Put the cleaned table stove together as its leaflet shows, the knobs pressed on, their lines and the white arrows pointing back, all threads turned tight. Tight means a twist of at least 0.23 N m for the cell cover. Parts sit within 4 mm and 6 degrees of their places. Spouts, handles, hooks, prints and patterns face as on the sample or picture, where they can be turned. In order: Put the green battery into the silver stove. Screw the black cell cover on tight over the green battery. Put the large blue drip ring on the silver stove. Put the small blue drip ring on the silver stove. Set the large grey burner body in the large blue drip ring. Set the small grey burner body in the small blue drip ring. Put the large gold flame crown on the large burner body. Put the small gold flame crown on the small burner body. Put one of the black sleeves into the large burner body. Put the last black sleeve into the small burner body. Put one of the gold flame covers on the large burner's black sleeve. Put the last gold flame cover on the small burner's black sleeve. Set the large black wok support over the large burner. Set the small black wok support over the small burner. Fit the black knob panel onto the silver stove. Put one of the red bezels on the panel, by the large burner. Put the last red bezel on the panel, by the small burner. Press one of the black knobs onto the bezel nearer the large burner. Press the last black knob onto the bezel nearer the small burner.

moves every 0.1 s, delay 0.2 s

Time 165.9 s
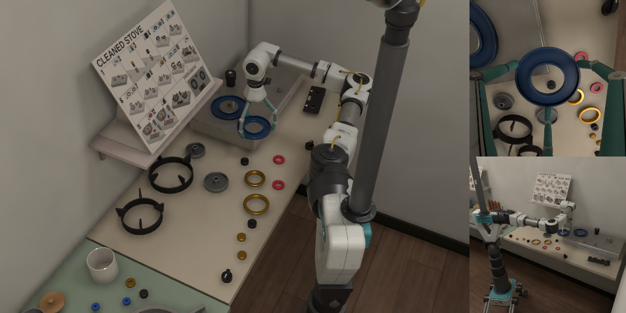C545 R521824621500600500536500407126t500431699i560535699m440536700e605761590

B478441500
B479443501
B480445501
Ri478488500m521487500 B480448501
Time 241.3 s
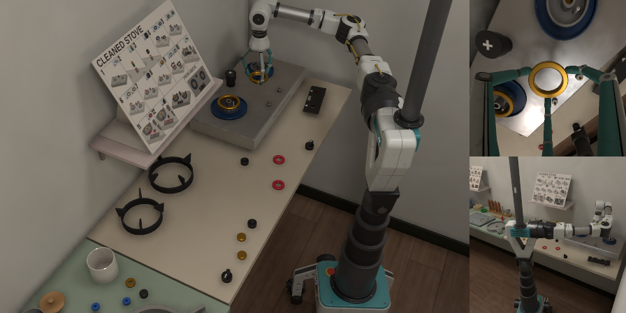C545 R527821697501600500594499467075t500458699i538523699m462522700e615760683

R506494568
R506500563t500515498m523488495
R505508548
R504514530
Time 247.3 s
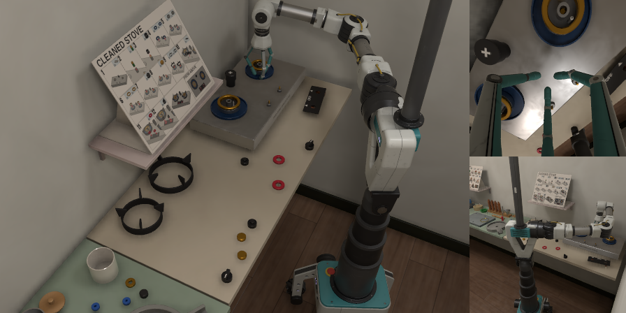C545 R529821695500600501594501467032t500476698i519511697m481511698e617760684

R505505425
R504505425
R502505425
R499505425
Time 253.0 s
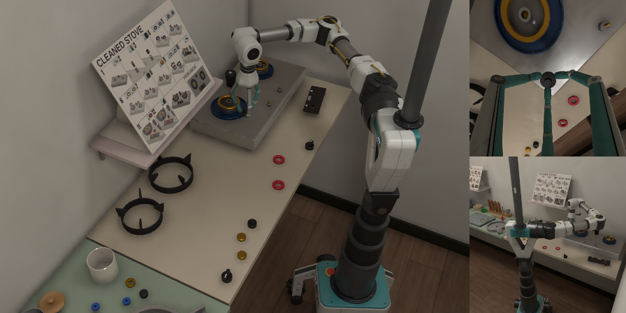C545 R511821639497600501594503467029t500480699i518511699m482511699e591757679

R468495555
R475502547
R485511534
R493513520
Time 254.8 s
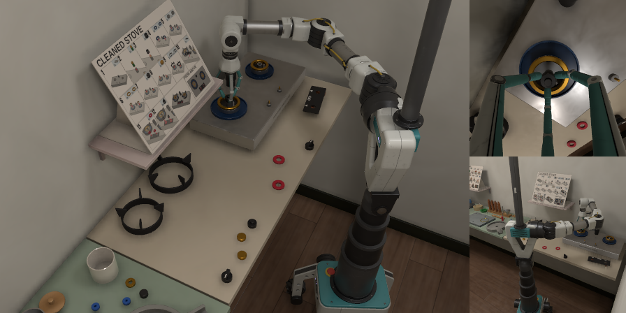C545 R495825664496600502594504466029t500480699i519511699m482511699e586759677

R501507499
R501502499499500500500
hold
hold
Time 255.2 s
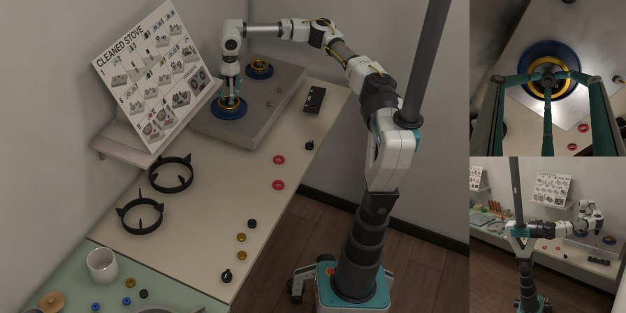C545 R495829664497600502594504466029t500480699i519511699m482511699e586759677

hold
R501499498t500504499i495497498m504496498
R501500498t500501500i498499500m501499500
Rt500499500i501500500m500501500
Rt500499500i502501500m499501500
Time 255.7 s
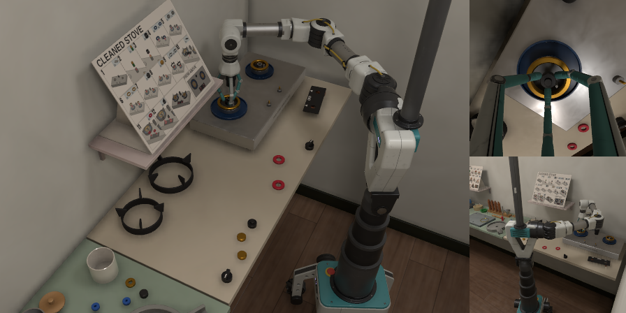C545 R495829664497600501594504466029t500480699i519511699m482511699e586759677

Rt500498500i502501500m498501500
Rt500498500i502501500m498501500
Rt500497500m498501500
hold
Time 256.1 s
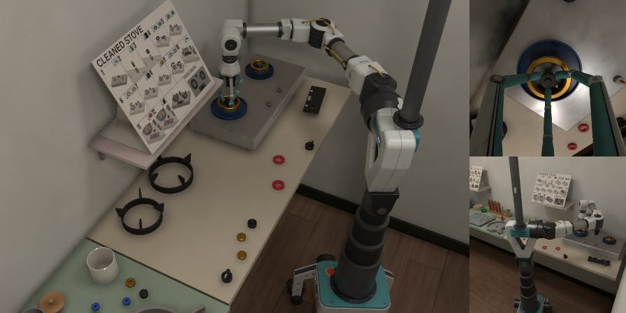C545 R495829664497600501594504466033t500478699i520512700m480512700e586759677

R502493499t500495500i504502500m496502500
R502485499
R506475493m498501500
R513467482
R523470467
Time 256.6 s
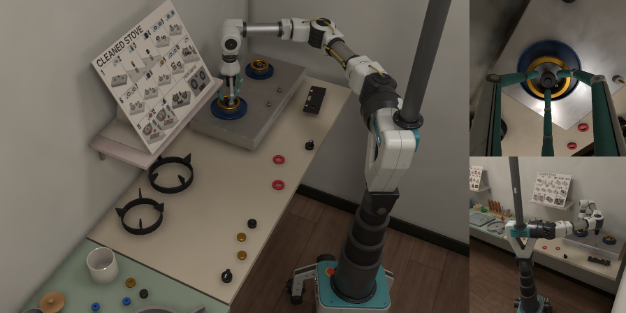C545 R495828664497600501594504466043t500472699i524514700m476514700e586759677

R532481454
R537494444500500499500
R538502439
R537506436
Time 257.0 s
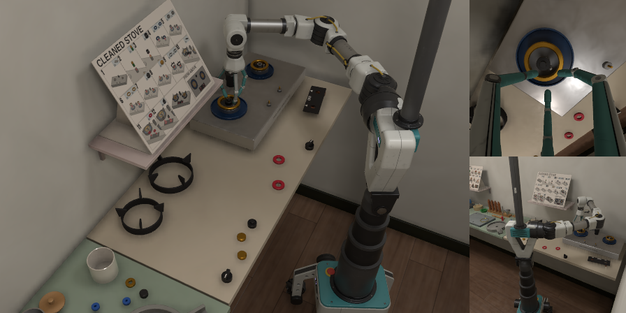C545 R501819656496600501594504466045t500471699i525514700m475514700e589757678

R534508434
R532509433e493500498
R529509431e486498495
R526509430499500498500
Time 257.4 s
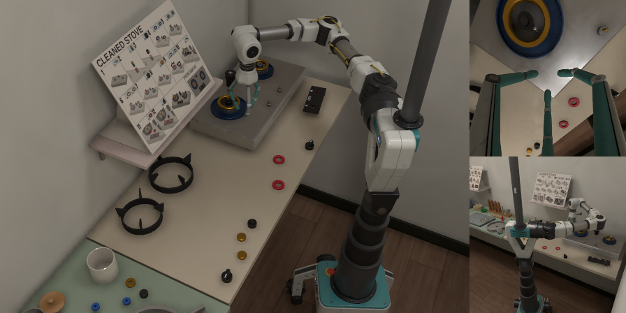C545 R513821636497600502594504466045t500471699i525514700m475514700e592758679

R523509429
R520509429
R517509428
R513508428
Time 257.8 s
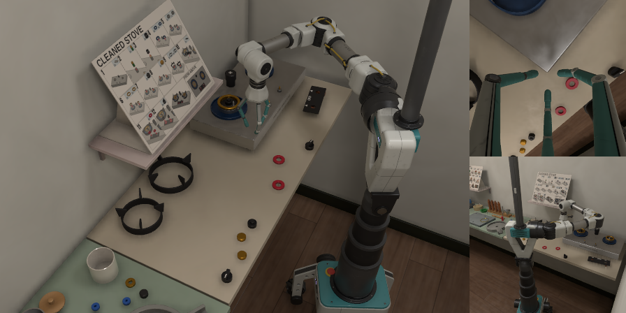C545 R521824614498600502594503466045t500471699i525514700m475514700e584757676

R510508427e450500469
R506509426e447500463
R503509426e446498456
R500509427
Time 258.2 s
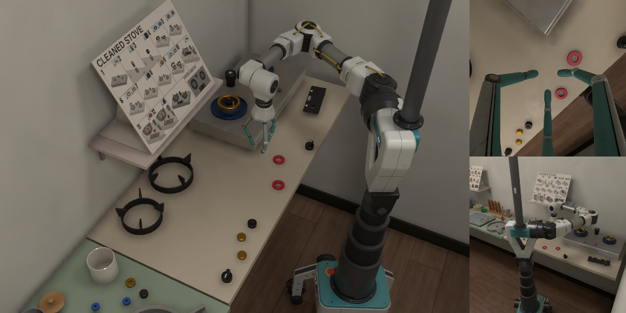C545 R526827591498600501594502466045t500471699i525514700m475514700e569757667

R497509427
R494509427499500499500
R490509427
R487509428
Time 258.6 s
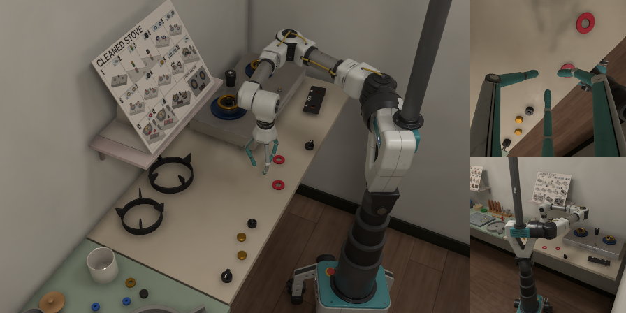C545 R526831567499600501594502466045t500471699i525514700m475514700e550757651

R485510428
R483513431
R482519435e476509441
R485524447
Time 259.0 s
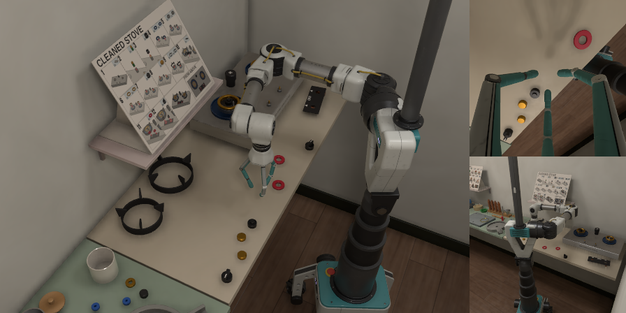C545 R522834544500600501594500466045t500471699i525514700m475514700e536759630

R490527465
R495523482
hold
R500506498
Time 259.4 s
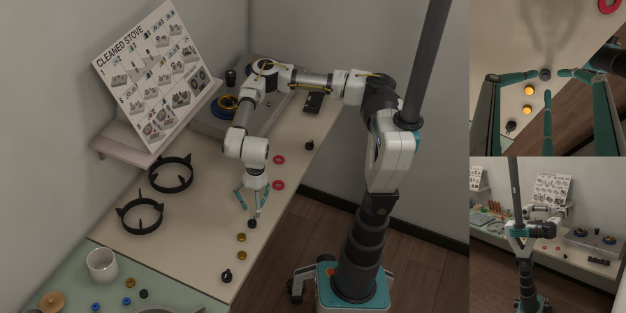C545 R517841525500600501594500466045t500471699i525514700m475514700e529763612

R501502499500499500500
hold
hold
hold
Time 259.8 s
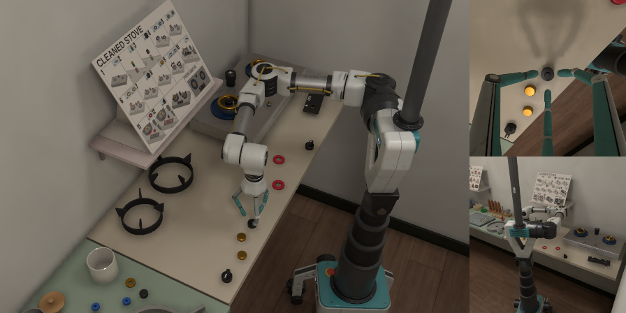C545 R516845524500600501594500467045t500471699i525514700m475514700e529765611

R501508499
R501516499499501500500
R501522499
R500521499
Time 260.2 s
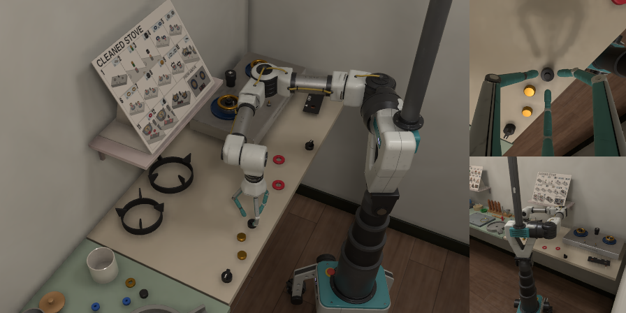C545 R516847524500600501594500467045t500471699i525514700m475514700e529765611

R501515499500500500500
hold
hold
hold
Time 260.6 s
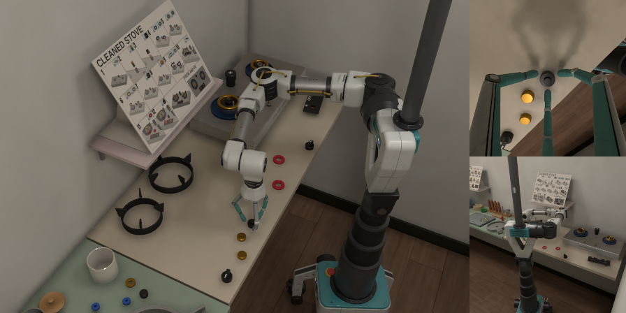C545 R516853524500600500594500466045t500471699i525514700m475514700e529769611

hold
Rt500503500i497499500m503498500
Rt500505500i495498500m505497500
Rt500505500i495498500
Rt500505500i496497500m505497500
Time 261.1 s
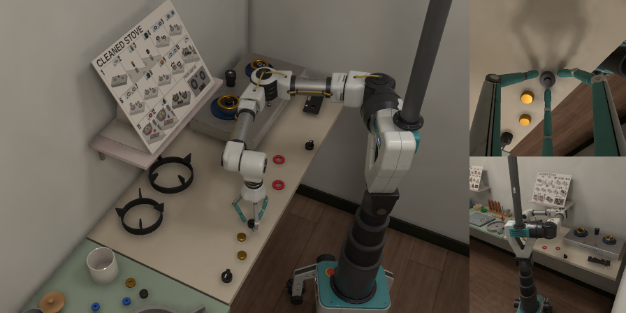C545 R516854524500600500594500466041t500473699i524514700m477513700e529770611

Rt500505500i496497500m505497500
Rt500505500i496497500m505497500
Rt500502499i497499499m503498499
Rt500505498i492496497m508495497
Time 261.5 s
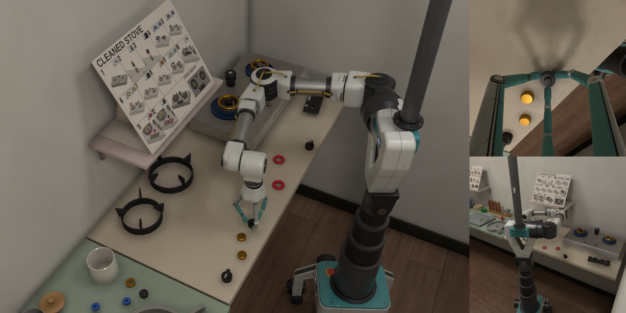C545 R516853524500600500594500466030t500479700i519511700m482511700e529770611

R501498499
R501490499
R501481502
R502472516
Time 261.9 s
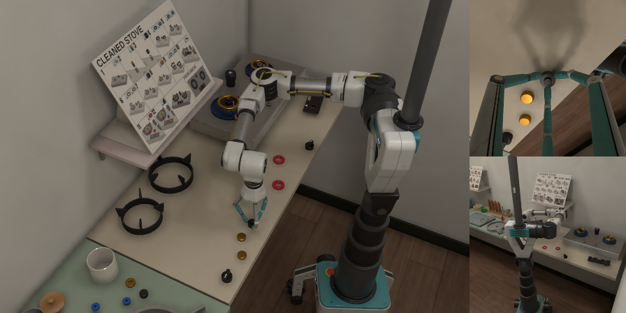C545 R516853524500600500594500467029t500479699i518510699m482510700e529769611

R503468532
R505471550
R506477561
R506483567
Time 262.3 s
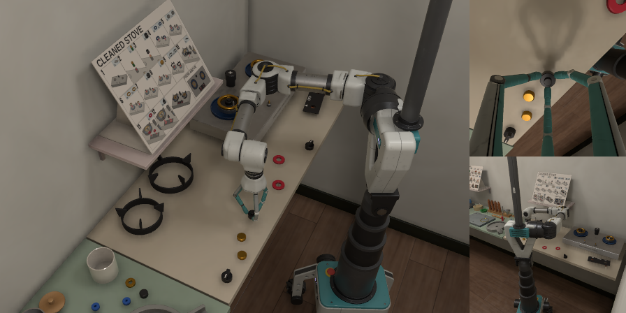C545 R517845530500600500594500466028t500479699i518510699m482510700e530766615

R507487569
R507488569e538492560
R507489569e542492558
R506489569
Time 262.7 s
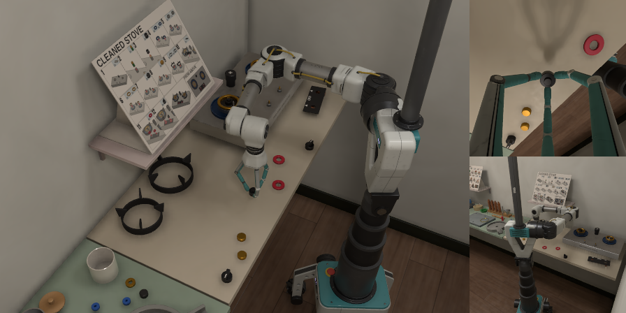C545 R518840552500600500594500466028t500479699i518510699m482510700e539762635

R507489569
R507489569
R507489570
R507489570
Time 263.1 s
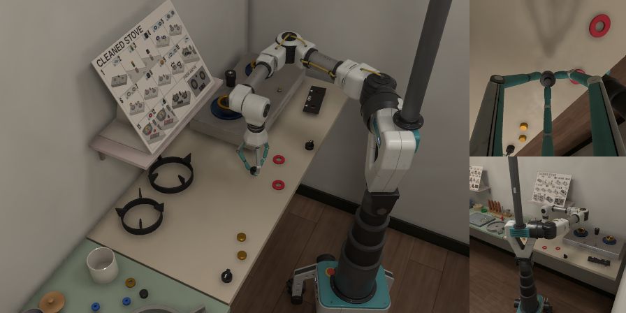C545 R520836575500600500594500466028t500479699i518510699m482510700e553760654

R506489570
R506489569
R506489569e556496529
R507489569
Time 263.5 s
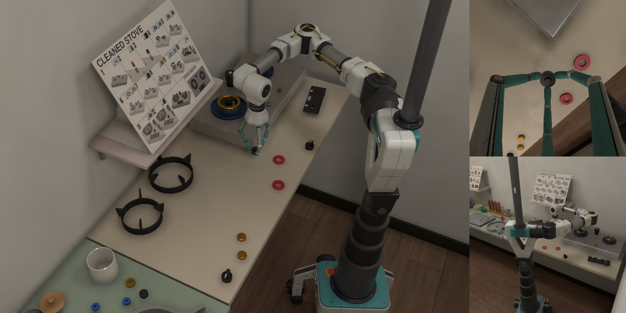C545 R521833598500600500594500467028t500479699i518510699m482510700e571760669

R507489570
R507489570
R507489570
R507489569
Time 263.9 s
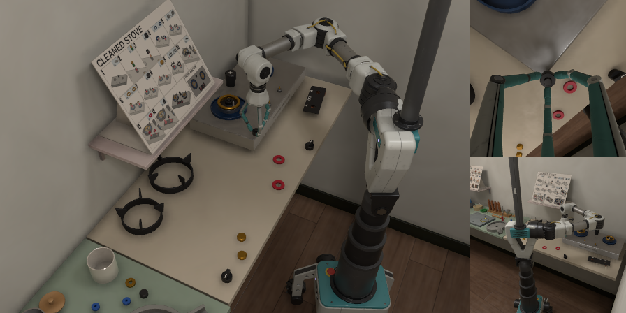C545 R523830621500600500594500467028t500479699i518510699m482510700e589759678

R506489569t500503499i495497499m506498498
R507489569
R507488570
R507489570m506497498
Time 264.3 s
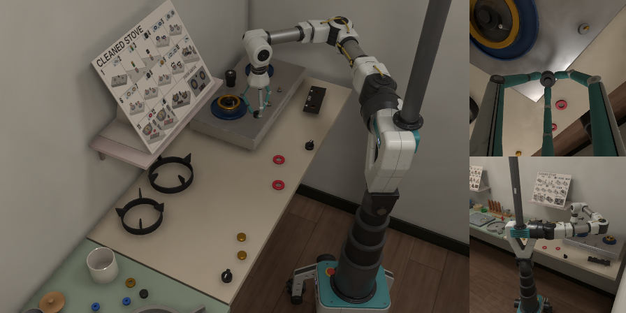C545 R524827644500600500594500467029t500479699i519510700m482511700e603760682

R507489570
R506489570
R506489570
R507488570
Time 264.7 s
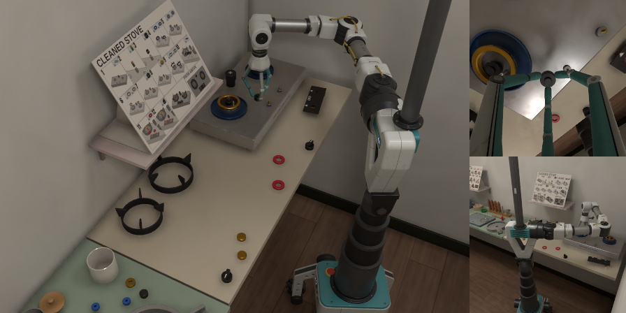C545 R526824668500600499594500467029t500479699i519510700m483511699e613761683

R507488569
R507488569
R507489569m505496498e494496499
R506489569e489495499
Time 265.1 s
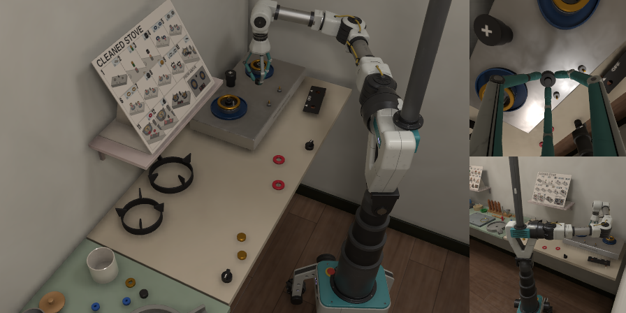C545 R527820691500600499594500467029t500479699i519510700m483511699e616761683

R506490569t500504499i493497498e482494498
R507494568t500505499i492497497m507496498e477495498
R507500563e473496497
R506508548e477498497
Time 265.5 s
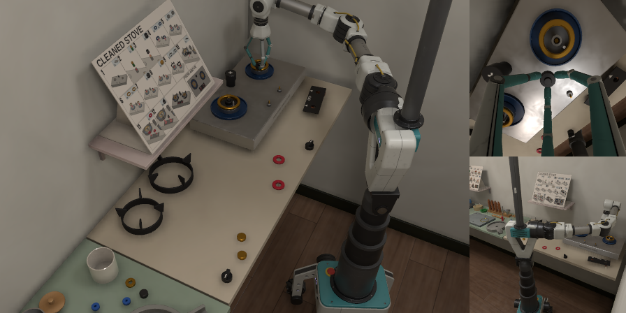C545 R529818714500600499594499466029t500479699i519510700m482510699e613759683

R504514531e484501499
R503512515e491502500
Rt500503499i495497499m506497498e494502500
R501501501
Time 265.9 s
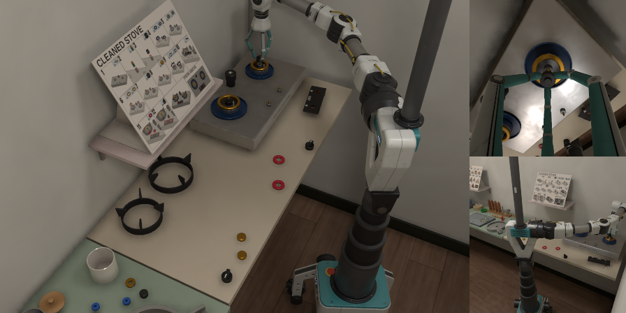C545 R530821730500600499594499466029t500479699i518511699m482510699e606758682

R501499499
hold
hold
hold
hold
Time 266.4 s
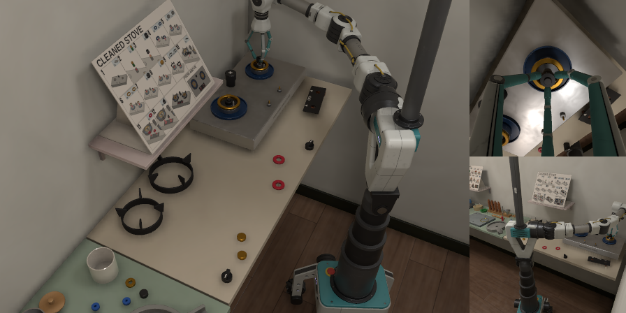C545 R530822731500600500594500467029t500479699i519510699m482510699e606759682

R501498497
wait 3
R501500497
R501502497501500499500
R501504497
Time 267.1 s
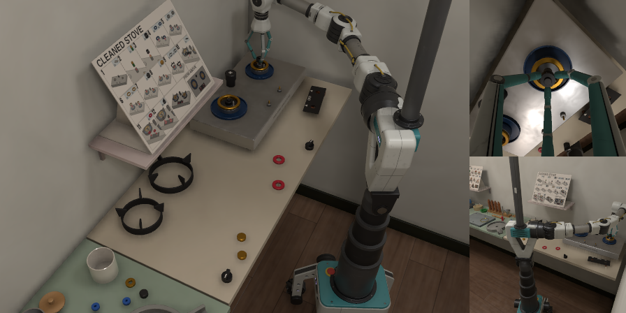C545 R530822731500600500594500466029t500479699i519510699m482510699e606759682

R501505498
R502508498
R502510498
R502511498
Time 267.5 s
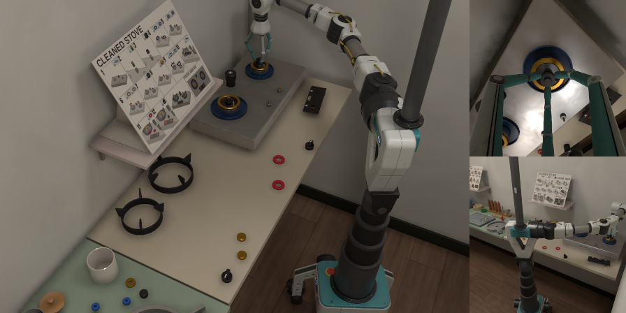C545 R530824731501600501594499467029t500479699i519510699m482510699e606759682

R501510498
R501506498
hold
hold
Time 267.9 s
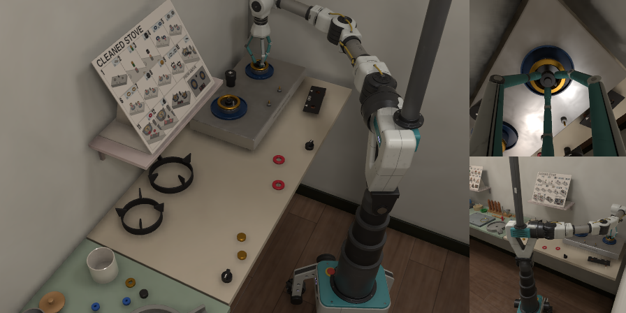C545 R530828731501600501594499466029t500479699i519510699m482510699e607760682

hold
R501499498t500503500i495498499m504498499
R501500498t500501500i498499500m501499500
Rt500499500i501500500m499500500
Ri501501500m499501500
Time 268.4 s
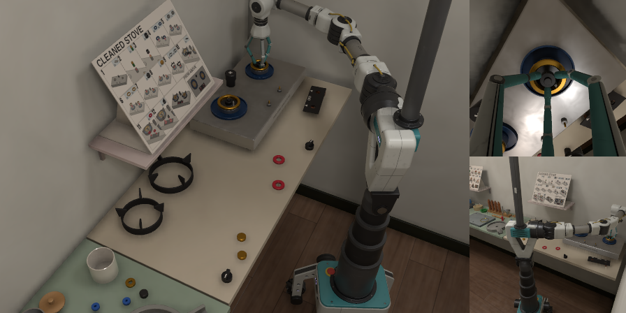C545 R530829731501600501594499466029t500479699i519510700m482510699e607760682

Rt500498500i502501500m498501500
Rt500498500i502501500m498501500
Rm498501500
hold
R501494499t500496500i504503500m494504500
R501485499t500495500i505503500m493504500
R501475491t500494500i505503500m494504500
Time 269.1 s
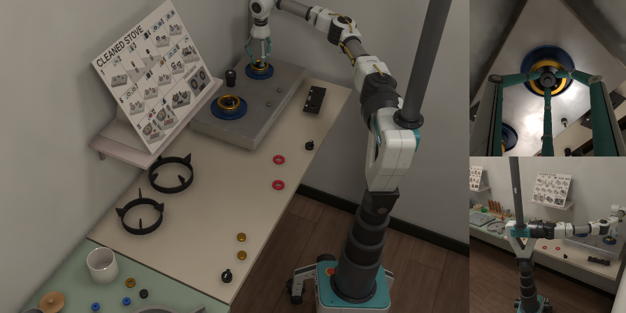C545 R530829730501600501594499466034t500476699i521511700m480511699e607760682

R501468476t500498500i501501500m499501500
R501470459i499500500m501499500
R501480444t500501500
R501491434m501499500
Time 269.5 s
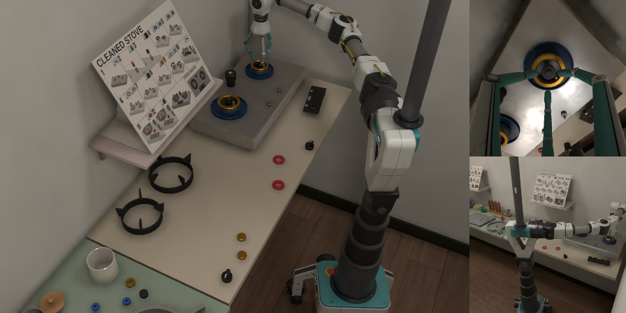C545 R530822727501600501594499466046t500471699i526515700m474515699e608759683

R500500429
R500503427
R500505426
R500505426
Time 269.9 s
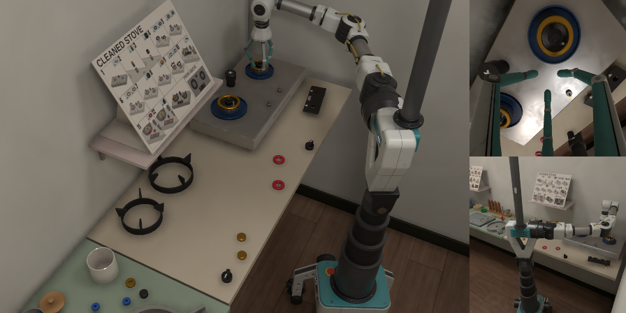C545 R530819707501600502594500466044t500471699i525514700m475514699e615759683

R499505426
R499506427
R498505427
R498505427
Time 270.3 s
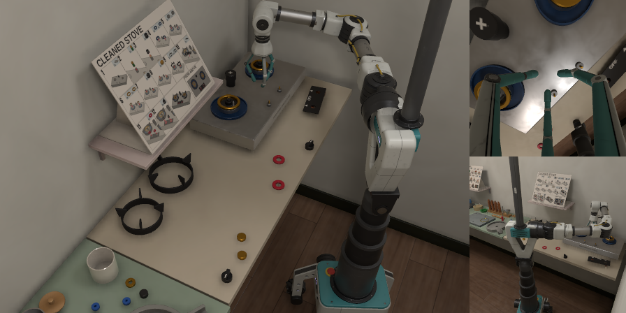C545 R529821683501600502594500466044t500471699i525514700m475514699e618760684

R497505427499499501500
R496506427
R496506427
R496505427499500500500
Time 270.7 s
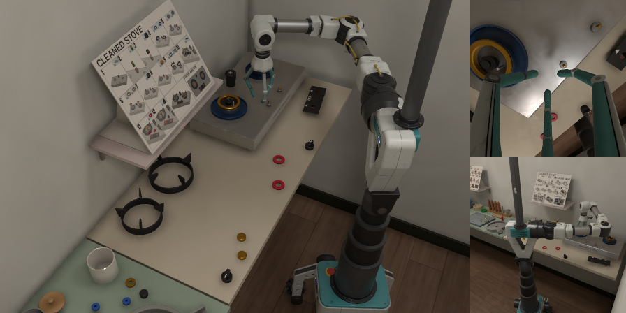C545 R528823659500600502594500467044t500471699i525514700m475514699e614760683

R496505427
R496505427
R495506427
R495505428e455488487
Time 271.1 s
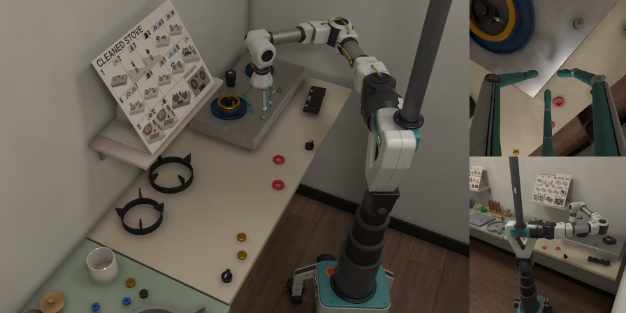C545 R527826636500600501594500467044t500471699i525514700m475514699e603761682

R495506428499500500500
R494504428e451484480
R494506428e448492476
R493506428
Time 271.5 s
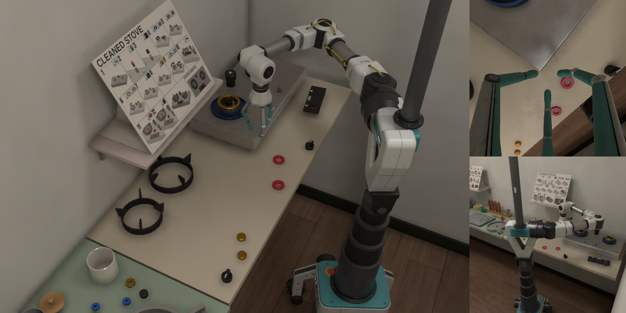C545 R525828613500600501594500467044t500471699i525514700m475514699e587760677

R493506428
R493504428
R493505428
R492505428
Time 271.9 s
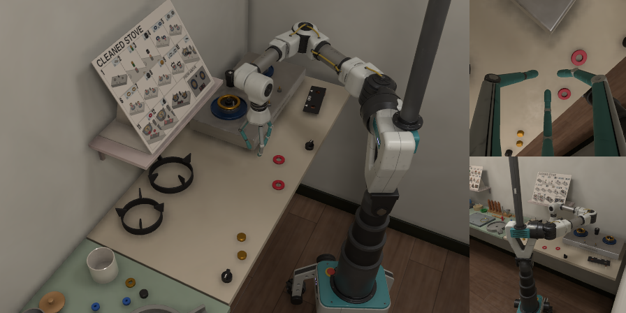C545 R522830589500600501594500467044t500471699i525514700m475514699e568757667

R491506428
R491506428e455500446
R491506428
R491506428
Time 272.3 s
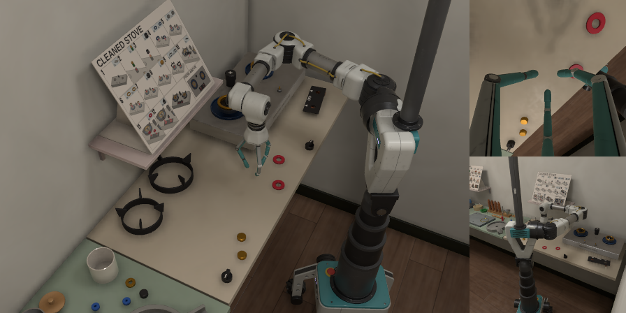C545 R519832566501600501594500467044t500471699i525514700m475514699e550758651

R491506428
R490506428
R489505428
R489505428
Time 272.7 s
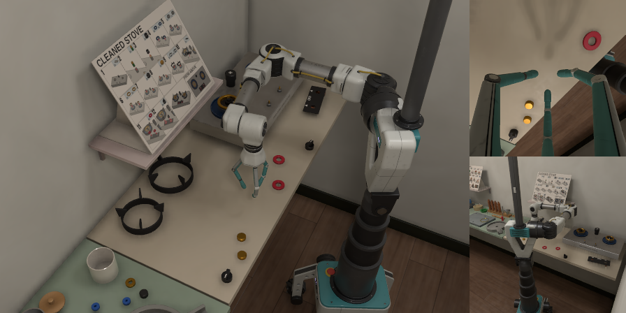C545 R516834543501600501594500467044t500471699i525514700m475514699e536758631

R489506428
R488506428
R488507429
R488510431
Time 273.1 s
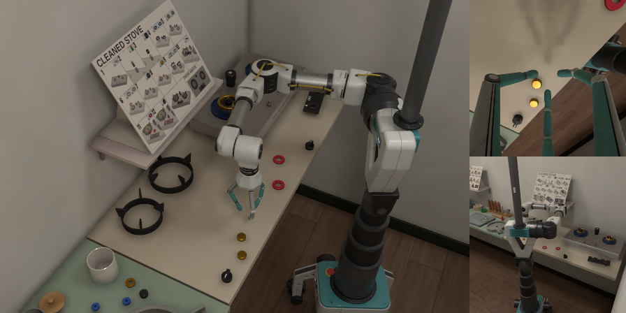C545 R512836520501600501594499467044t500471699i525514700m475514699e528760609

R489517434
R491522447499500502500
R495526465
R498522482
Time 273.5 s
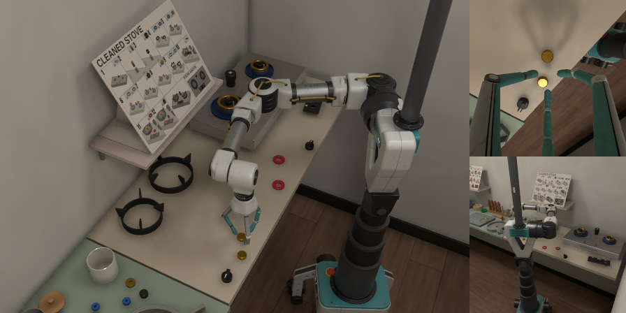C545 R508841498501600501594499467044t500471699i525514700m475514699e526762586

R499514493
hold
hold
hold
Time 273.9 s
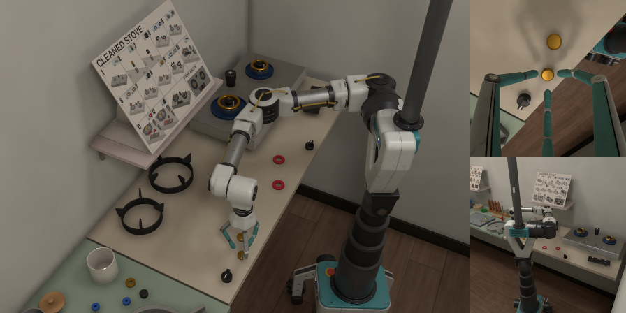C545 R507847491500600500594500467044t500471699i525514700m475514699e527766578

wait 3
R501500500
R501500501
hold
hold
R501499499
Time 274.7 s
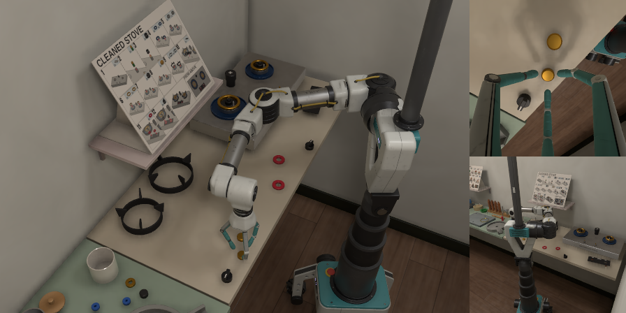C545 R507848491499600500594501467044t500471699i525514700m475514699e527767578

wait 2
R501508498
R501516498500500499500
R501521498
R501520499
